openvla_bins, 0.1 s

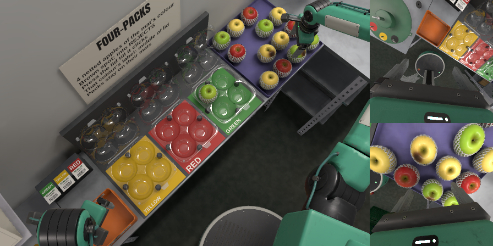R 438 -318 1248, -4 27 96, 3 -96 27, 94. L -209 255 745, 1 33 95, 40 -87 30, 110. Base. Camera 1193, 0 -32 -95

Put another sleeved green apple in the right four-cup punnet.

145 120 131 128 128 128 218 128 128 128 128 128 128 255 128 128 128
